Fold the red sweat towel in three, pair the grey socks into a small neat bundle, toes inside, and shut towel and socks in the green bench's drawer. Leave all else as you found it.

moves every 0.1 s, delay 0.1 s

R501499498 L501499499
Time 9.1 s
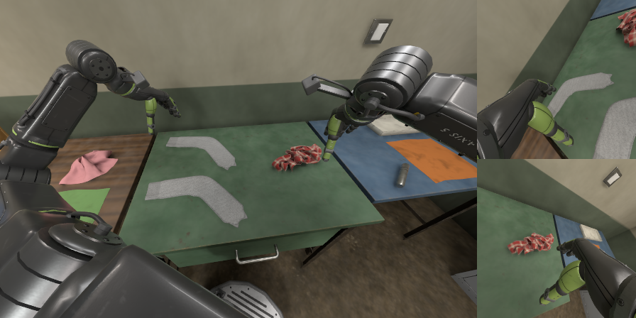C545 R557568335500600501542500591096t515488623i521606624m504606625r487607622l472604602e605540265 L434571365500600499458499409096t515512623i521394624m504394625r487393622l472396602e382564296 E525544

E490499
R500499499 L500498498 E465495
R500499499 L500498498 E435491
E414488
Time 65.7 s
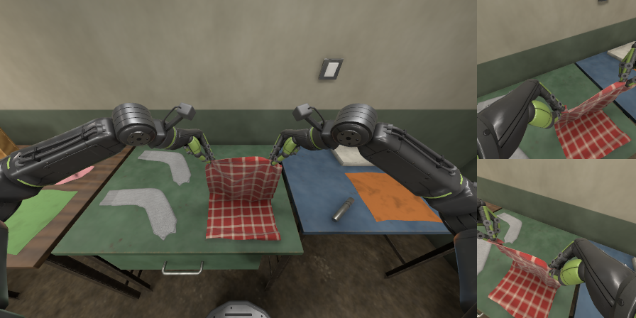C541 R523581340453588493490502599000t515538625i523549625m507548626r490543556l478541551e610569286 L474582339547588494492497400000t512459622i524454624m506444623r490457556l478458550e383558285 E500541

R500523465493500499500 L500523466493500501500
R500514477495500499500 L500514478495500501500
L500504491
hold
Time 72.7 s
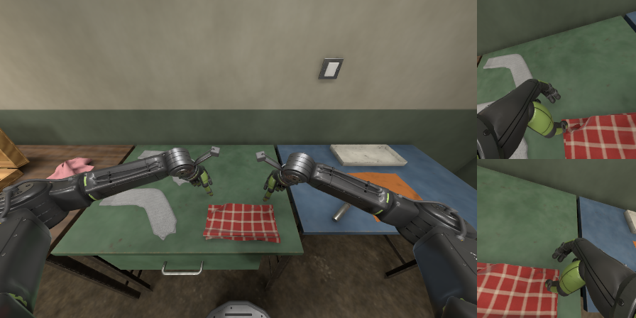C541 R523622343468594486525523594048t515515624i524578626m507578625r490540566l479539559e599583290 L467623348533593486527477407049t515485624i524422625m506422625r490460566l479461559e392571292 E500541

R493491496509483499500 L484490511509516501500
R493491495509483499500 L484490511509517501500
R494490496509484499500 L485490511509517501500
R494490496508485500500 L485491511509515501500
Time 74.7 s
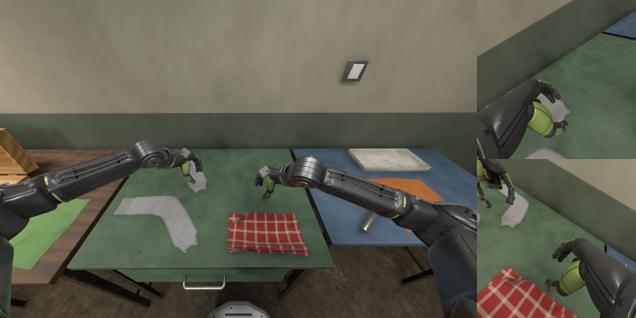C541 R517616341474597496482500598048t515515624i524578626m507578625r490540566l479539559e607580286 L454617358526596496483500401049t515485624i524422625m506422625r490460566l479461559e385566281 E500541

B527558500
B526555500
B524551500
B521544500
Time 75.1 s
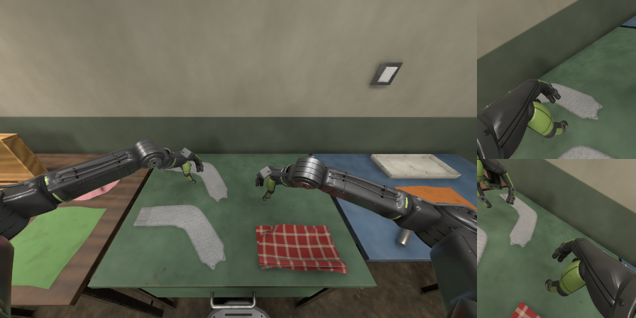C541 R518616341475597496482500598048t515515624i524578626m507578625r490540566l479539559e608580285 L455617358526596496483500401049t515485624i524422625m506422625r490460566l479461559e385566281 E500541

B517535500
B512525500
B506514500
hold
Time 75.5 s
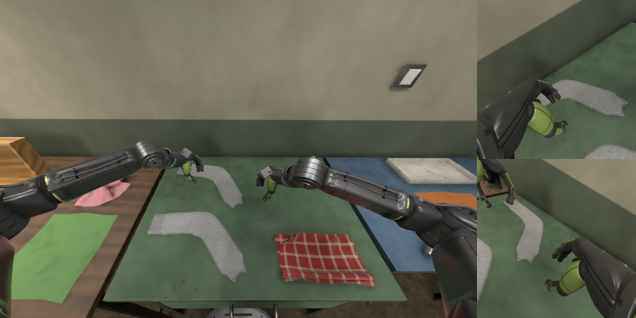C541 R519616340475597496482500598048t515515624i524578626m507578625r490540566l479539559e608580285 L456617357526596496483500401049t515485624i524422625m506422625r490460566l479461559e384566281 E500541

hold
hold
hold
hold
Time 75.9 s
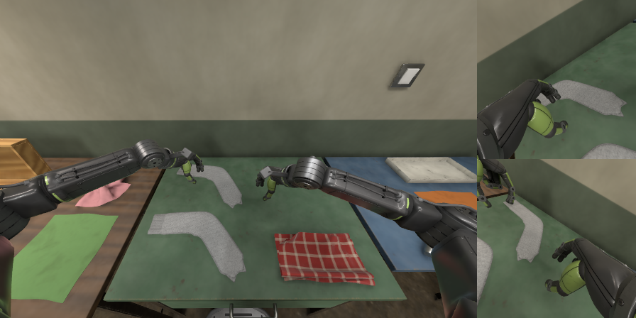C541 R518616341474597496482499598048t515515624i524578626m507578625r490540566l479539559e604580287 L454616358526597496483501401049t515485624i524422625m506422625r490460566l479461559e381566283 E500541

hold
hold
hold
hold
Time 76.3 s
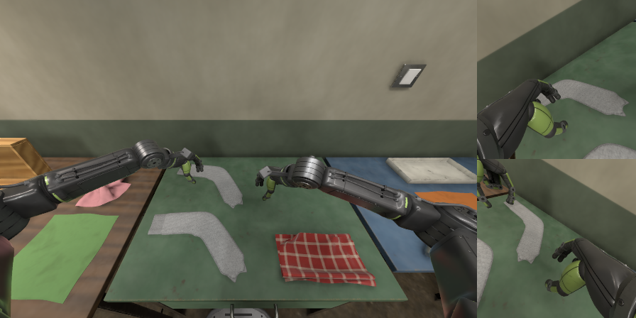C541 R518616341474597496482500598048t515515624i524578626m507578625r490540566l479539559e605580287 L455617358526596496483500401049t515485624i524422625m506422625r490460566l479461559e382566282 E500541

hold
R497501501500499499500 L496501505500498501500
R492504502501497498500 L490504512500496502500
R485508504501495497500 L482508523500493503500
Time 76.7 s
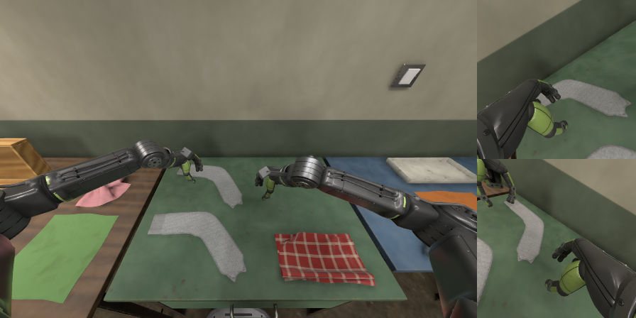C541 R517616342475597496481500598048t515515624i524578626m507578625r490540566l479539559e604580287 L453617360525597497485500401049t515485624i524422625m506422625r490460566l479461559e382566283 E500541

R479512506501493496500 L475511532500491504500
R475514508501492496500 L471512538500489505500
R474514508502492496500 L470513540500488505500
R475514508502492495500 L469513541501487506500
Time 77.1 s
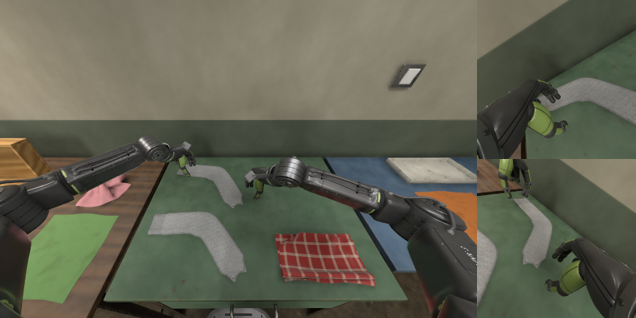C541 R508622344481598495470500596048t515515624i524578626m507578625r490540566l479539559e597582292 L442623374520598499499499400049t515485624i524422625m506422625r490460566l479461559e386568287 E500541

R475514508502492495500 L469513541501487506500e525502521
R476514507502492495500 L471512539501488506500e528500522
R478512507502492496500 L473510537501489505500
R484509505501494497500 L480507527501492504500
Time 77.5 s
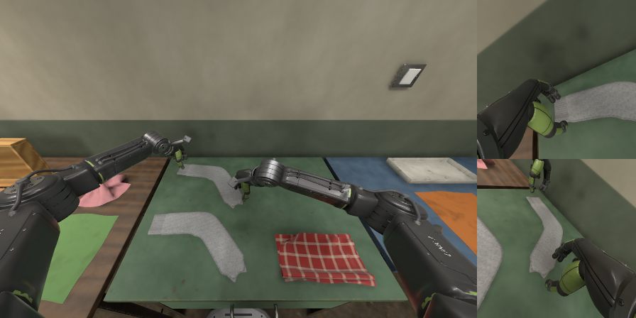C541 R498629348490599495459500591048t515515624i524578626m507578625r490540566l479539559e586585298 L429630391512599501517499401049t515485624i524422625m506422625r490460566l479461559e396569295 E500541

R490505503501497498500 L488503517501495503500
L495500508501497502500
R499499499
hold
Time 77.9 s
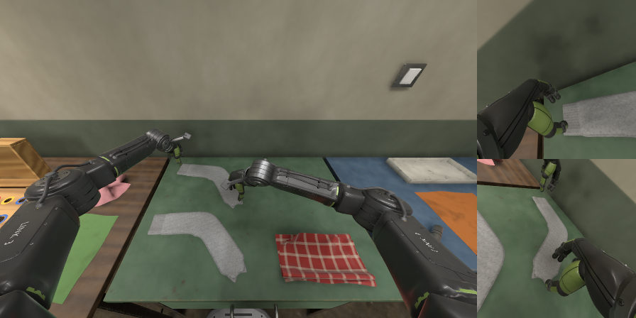C541 R494631349493600496455500589048t515515624i524578626m507578625r490540566l479539559e581585300 L424632398509600502524500403049t515485624i524422625m506422625r490460566l479461559e404570299 E500541

hold
R500506500501499501500 L502506497
R498514501 L504514495
R498522501e496508498 L506522493501500500500
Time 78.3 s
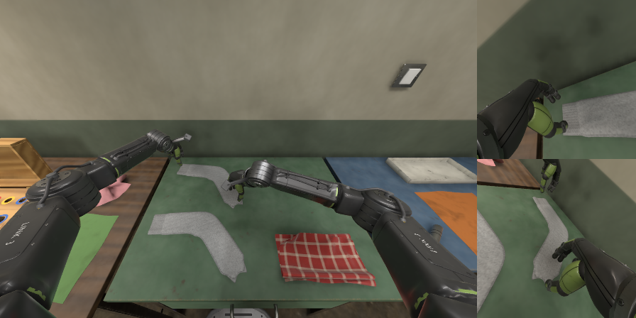C541 R493633350492600497455499589048t515515624i524578626m507578625r490540566l479539559e580586300 L424634398508600502524500403049t515485624i524422625m506422625r490460566l479461559e405570300 E500541

R497524500501500501500e495509497 L505524494
R499520500 L503519496
R500512499 L502511498
R501506499 L501505498
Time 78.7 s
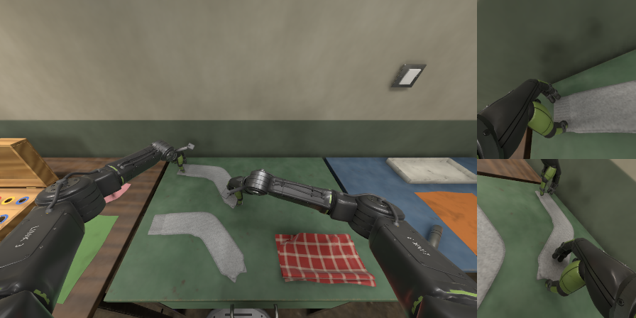C541 R492642350491600497455498589048t515515624i524578626m507578625r490540566l479539559e579590299 L426643396508600503524501403049t515485624i524422625m506422625r490460566l479461559e405575299 E500541

hold
hold
hold
R501499499 L501499499
R501501499 L501500499
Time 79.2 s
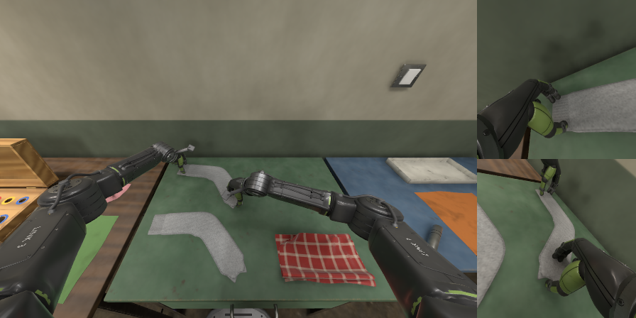C541 R492643350491600497455498589048t515515624i524578626m507578625r490540566l479539559e579591298 L425644396508600503524501403049t515485624i524422625m506422625r490460566l479461559e406576299 E500541

R501502499 L501502499
R501502498 L501502498
R501503498m500501501 L501502498
L501502499
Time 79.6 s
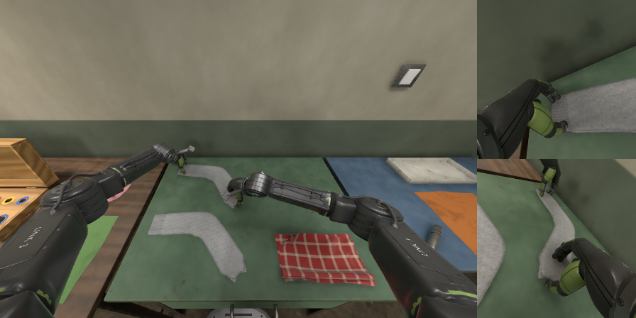C541 R492644350491600498454498589047t515515624i524578626m507578624r490540566l479539559e579591298 L426645396509600503524501403049t515485624i524422625m506422625r490460566l479461559e406577299 E500541

R501503499i499501500 L501503499
hold
L500503498
Rm499502502 Lt500499501
hold
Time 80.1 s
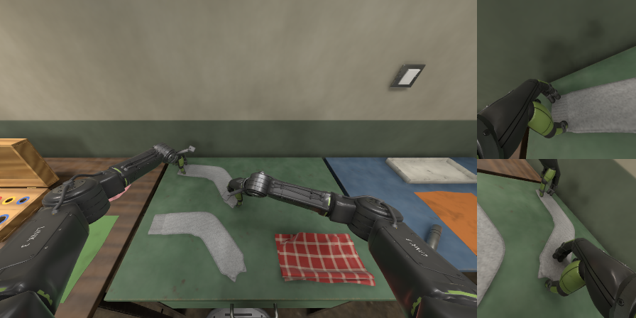C541 R492644351491600498454497589048t515515624i523578626m506577625r490540566l479539559e578591299 L426645397508600504524501403049t515485624i524422625m506422625r490460566l479461559e407577300 E500541

Ri501500500 Lm500499500
hold
R501504499t500505500i500495500m500495500 L501504498t500494500i500505500m500505500
R501504500i500494500 Lm500504500
R500504501t500505500i500494500m500495500 Li500505500m500504500
R500504501t500505500i500494500m500495500 L501504499t500495499i500505500m500504500
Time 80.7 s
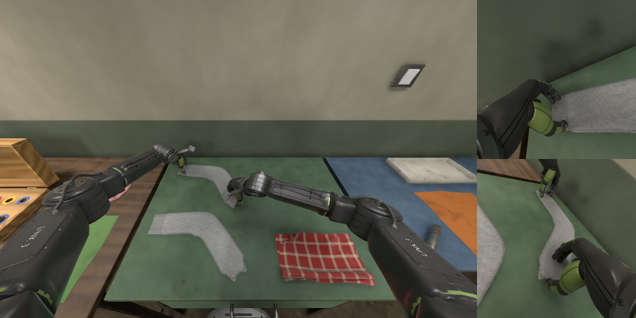C541 R492644351490600499454497589041t515518625i524575626m506575625r490540566l479539559e578591299 L426645397509600503524501403044t515483625i524425625m506425625r490460566l479461559e407577300 E500541

R500504501i500494500 L502504499t500494499i500505500m500504500
R500504502t500505500i500494500m500496501 Li500505500m500504500
R500504502t500505500i500493500m500496501 Lt501496500i500505500m500504500
R500504502t500506500i500493500m500496501 L502503498t501496500i500505500
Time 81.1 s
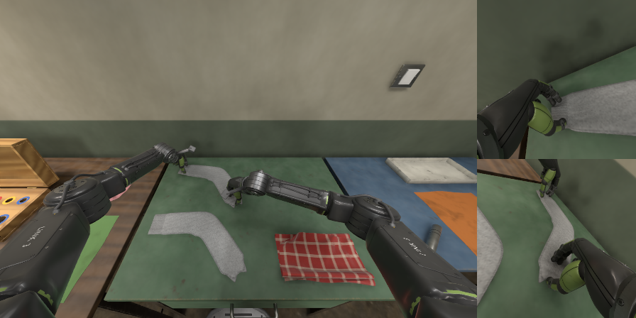C541 R491644353491600498454497589032t515521625i524568626m506569625r490540566l479539559e577591299 L426646397509600503524501403034t514479624i524431625m506429625r490460566l479461559e407577300 E500541

R500504501t500506500i500493500m500496501 Li500505500m500504501
R500504501t500506500i500493500m500496501 Lt501496500i500505500
R500504501t500506499i500493499m500496500 L502503498t501496500i500505500m500504500
R500504501t500506499i500492499m500496500 Lt500496500i500505500m500504500
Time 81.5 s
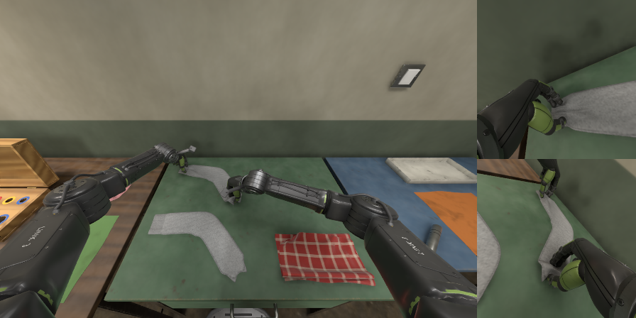C541 R490644354491600498454497589019t515528625i524560626m506563625r490540566l479539559e576591300 L426645397509600503524501403026t515476624i524437625m506434625r490460566l479461559e407577300 E500541

R500504501t500506500i499493500m500497501 Lt500496500i500505500m500504500
R501503501i499494500m500497501 L502503498t500495500i500506500m500504501
R501504501t500504500i500494498m500497501 Li500506500m500504501
R500504501t500506500m500497501 L502504498t501495500i500506500m500504501
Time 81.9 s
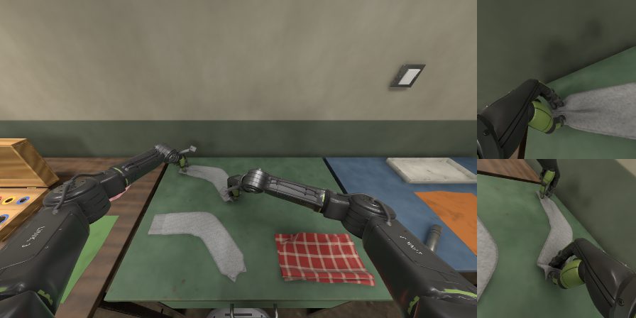C541 R490644355491600498454497589006t515534625i524552626m506558624r490540566l479539559e575591300 L427645396509600503524501403017t514473624i524444626m506439625r490460566l479461559e407577300 E500541

R500504501i500497499m500497501 Lt501495500i499506499m500504500
R500504502t500508499m500497501 L502504498t500495500i499506498m500504500
Rt500510499m500497501 Lt500495500m500504501
R501504501t500510499m500497501 Lt501494500m500504501
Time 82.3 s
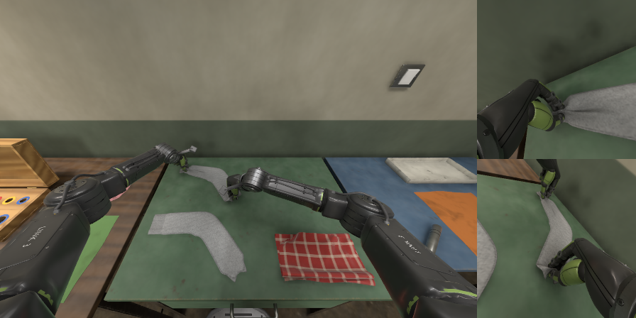C541 R489644356491600498454498589000t515536626i525549625m506553625r490540566l479539559e574591301 L427645397509600504524501403005t514468624i524451625m506445625r490460566l479461559e407577300 E500541

Rt500505498m500496500 L501504498t501493500m500504501
Rt500512496i498496499m500498499 Lt501497499m500505500
Rt502523492i496491497m500494497r500500498l500500498 Lt501498499i500502500m500505500
Rt503533486i495487494m499490494r500500497 Lt502485496i499503499m500504497r500500499l500500499
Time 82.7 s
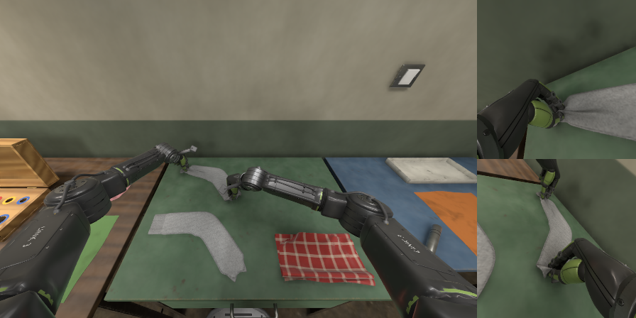C541 R489644357491600498454498589000t515536626i525549625m506550625r490540566l479539559e574590301 L428645397509600504524501403001t514466625i524451625m506449626r490460566l479461559e408577300 E500541

Rt504535484i495486493m499488493l501500497 Lt503474492i497508497m499507495r500500497l500500497
Rr500500497 Lt504466486i496511494m499511492l501500497
Rr500500497l501501498 Lr500500497
Ri493487495l500500498 Li495512494m500513493r500500497l501499498
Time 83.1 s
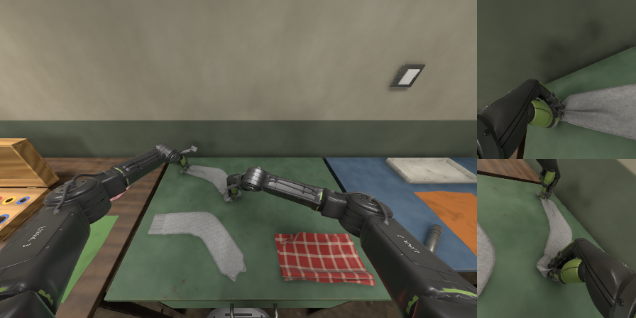C541 R489644356491600498454498589000t515539625i526548625m502549624r491540562l479539556e574591301 L428645396509600503524501403000t514463625i525452625m505450625r490460563l479461557e407577300 E500541

Rm503490495r500500497l500500498 Li494510496l501499498
Rl500500498 L499503499500500501500r500500497l500500498
Rr499501497l500501498 Li495511495l500500498
R501502499t504530486m503491495l500501498 L499502498t505472488m501512494r500499497l500500498
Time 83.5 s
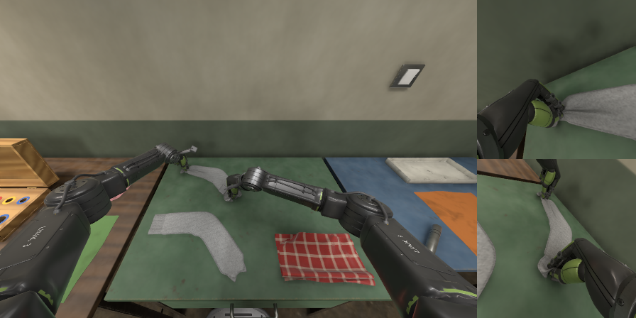C541 R489644356491600497454498589000t514540625i526548625m502549624r491540559l479540554e574591301 L428645397508600503524501403000t513462624i522452625m504450624r490460560l479460555e408577300 E500541

R501498500t503527488i495489495m503493496 L500498498t505475490i500511495m501510495l500499498
R501491501t503525490i495490496m502493497r500501499l500501499 L501491498t505477491i503511495m502509495l500499498
R499481502500501499500t502523491i495491496m501493497 L503481498499500500500t504479492i501510496m501508496r500499499
R499474502499501499500t502522492m501494497r500502499l500501499 L504474497t502480493i497508497l500499499
